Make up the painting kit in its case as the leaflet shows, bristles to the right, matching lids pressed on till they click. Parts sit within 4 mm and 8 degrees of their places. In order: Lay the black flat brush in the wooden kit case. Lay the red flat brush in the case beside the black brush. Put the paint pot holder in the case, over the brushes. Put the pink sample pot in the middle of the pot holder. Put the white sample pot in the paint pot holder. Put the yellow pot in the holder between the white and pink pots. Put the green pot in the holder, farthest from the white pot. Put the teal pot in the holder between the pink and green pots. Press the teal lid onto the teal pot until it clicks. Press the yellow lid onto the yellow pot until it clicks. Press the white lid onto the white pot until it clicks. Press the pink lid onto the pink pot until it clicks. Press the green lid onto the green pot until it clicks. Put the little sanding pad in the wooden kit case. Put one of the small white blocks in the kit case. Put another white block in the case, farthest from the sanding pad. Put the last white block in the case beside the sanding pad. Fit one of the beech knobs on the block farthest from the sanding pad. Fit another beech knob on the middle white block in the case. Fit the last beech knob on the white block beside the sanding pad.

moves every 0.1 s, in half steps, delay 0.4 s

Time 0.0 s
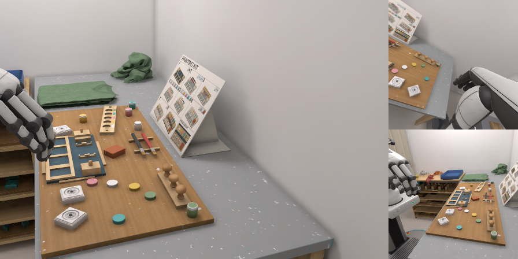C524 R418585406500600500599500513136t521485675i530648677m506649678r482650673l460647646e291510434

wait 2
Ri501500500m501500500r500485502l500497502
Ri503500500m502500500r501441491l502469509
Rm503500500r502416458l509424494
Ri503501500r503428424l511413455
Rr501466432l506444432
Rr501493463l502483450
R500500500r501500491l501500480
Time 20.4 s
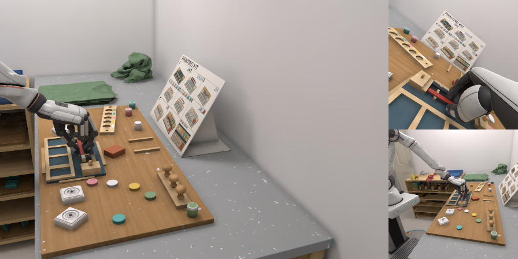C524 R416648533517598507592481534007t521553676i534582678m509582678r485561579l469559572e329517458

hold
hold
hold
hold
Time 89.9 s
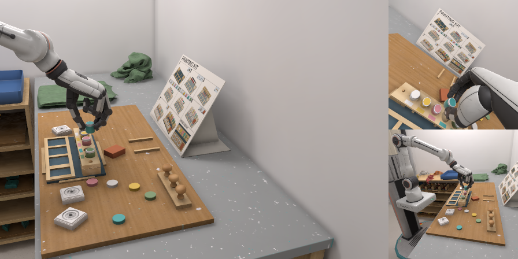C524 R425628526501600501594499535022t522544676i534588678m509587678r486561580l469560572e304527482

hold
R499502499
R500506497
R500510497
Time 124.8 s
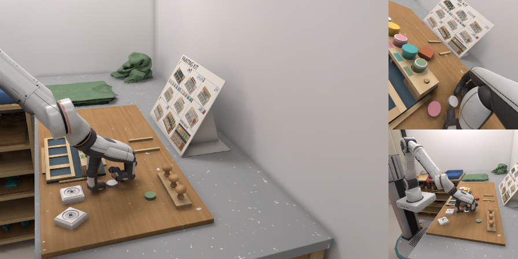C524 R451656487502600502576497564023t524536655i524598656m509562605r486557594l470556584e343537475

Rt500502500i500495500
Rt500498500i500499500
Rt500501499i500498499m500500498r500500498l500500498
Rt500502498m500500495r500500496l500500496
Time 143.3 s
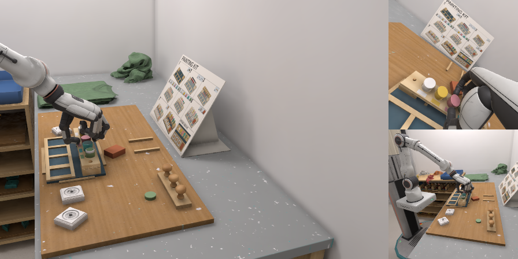C524 R422644533503600501594497535023t523536654i524597656m509563595r486558583l469558575e309527484

R501448496t500499500i500501500r500500503l501500502
R507422490500508500500m500500501r500500503l500500502
R516406482501516501500r500500503l500500502
R536416462501526501500t500499500
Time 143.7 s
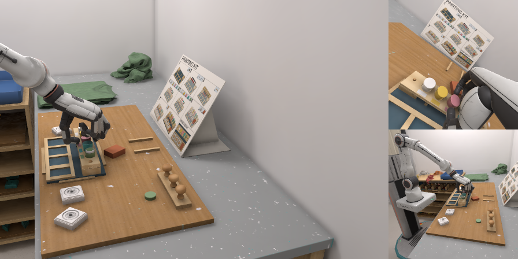C524 R422643533503600501594497535022t524536654i524598656m509562604r486557590l469556581e308527484

R556438443499534501500l501499502
R569468430499536501500
R575488422497536500500
R578500416497538500500
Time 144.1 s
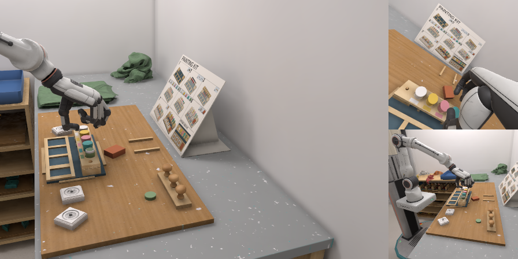C524 R425626530503600502596496527024t524535654i524598656m509562605r486557593l469556583e302527482

R579500418499538499500
R577500419497538497500
R577500419497538497500
R579502418497538497500
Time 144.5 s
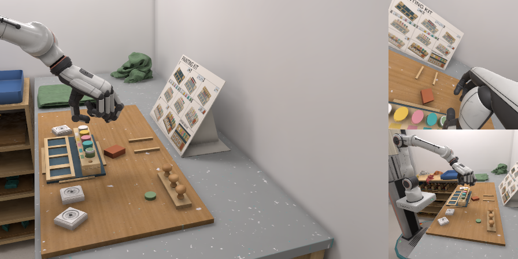C524 R441620512502600501600498497024t524534654i524599656m509562605r486557594l470555585e311527484

R577506419496538499500
R575518422496538499500
R570534426497536497500
R563556433497536497500
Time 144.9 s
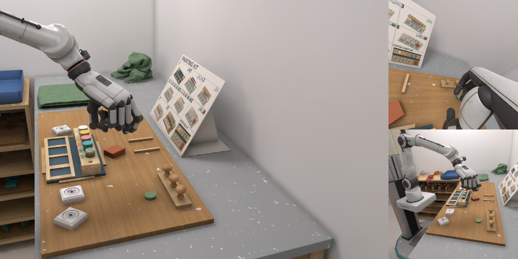C524 R456620497502600501596498473024t524534654i524599656m509562605r486557594l470555585e325530485

R552576447497536497500
R536592462497532497500
R523598475497524497500
R512586486497514497500
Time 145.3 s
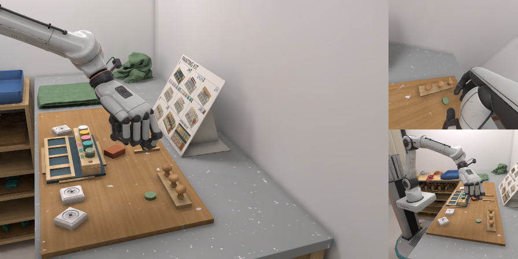C524 R472626481502600500585498447024t524534654i524599656m509562605r486557594l470555585e343536485

R503566494
R499534499
hold
R497500500
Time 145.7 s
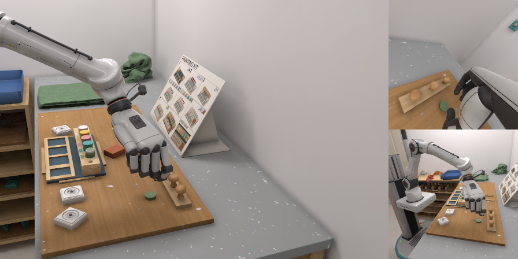C524 R480645473502600500572498431024t524534654i524599656m509562605r486557594l470555585e356544486

hold
hold
hold
R499508499
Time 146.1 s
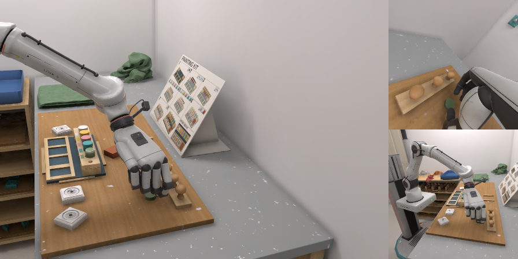C524 R480651473503600499572497430024t524534654i524599656m509562605r486557594l470555585e357545486

R499516499
R497524500
R499522501
R499512499
R499502499
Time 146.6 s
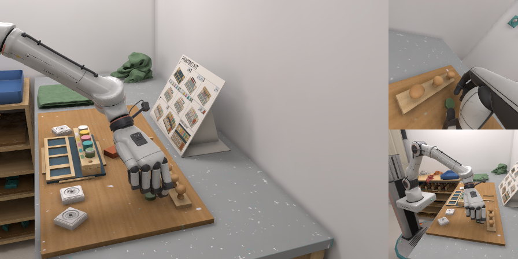C524 R480653473503600499572497430024t524534654i524599656m509562605r486557594l470555585e358546487

hold
Rt500504501i500498501
Rt501506501i500496501
hold
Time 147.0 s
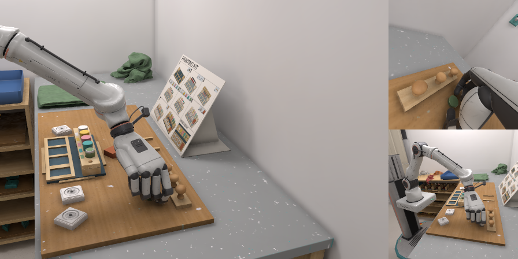C524 R480656473503600499572497430024t524534654i524599656m509562605r486557594l470555585e359547487

Ri500495500
Ri500495500
Rt500501500i501495500
Rt500502500i501495500
Rt500499500i500499500
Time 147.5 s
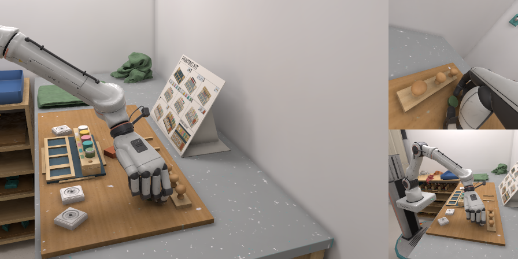C524 R480656473503600499572497430016t524540655i524594656m509562605r486557594l470555585e359547487

Rt500501499i500498499m500500498r500500498l500501498
Rt500502499m500499495r500500496l501500496
Rt500504499i500496499r500500496l501501496
Rm500500495r500500496l501501496
